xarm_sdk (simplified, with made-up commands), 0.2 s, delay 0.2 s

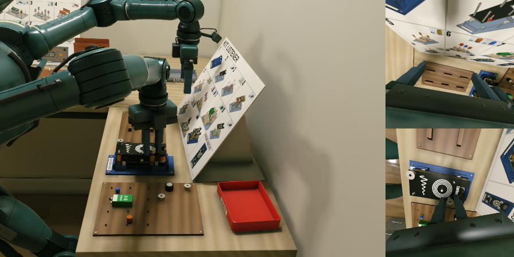R 426 39 62, 1 1 -100, 92 40 1, 21. L 524 273 155, 0 0 -100, 0 -100 0, 110. Base. Camera 409 -849 584, 12 88 -46, 99 -9 7
right.set_servo_cartesian([426.1, 38.9, 61.8, 179.6, -0.1, 113.3])
right.set_gripper_position(161)
left.set_servo_cartesian([524.3, 273.0, 155.3, -180.0, 0.0, 0.0])
left.set_gripper_position(850)
base.move(0.0, 0.0, 0.0)

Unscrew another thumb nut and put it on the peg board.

right.set_servo_cartesian([426.0, 39.1, 61.6, 179.5, -0.1, 130.5])
right.set_gripper_position(75)
left.set_servo_cartesian([524.4, 273.0, 155.0, -180.0, 0.0, 0.0])
base.move(-0.1, 0.0, 0.0)
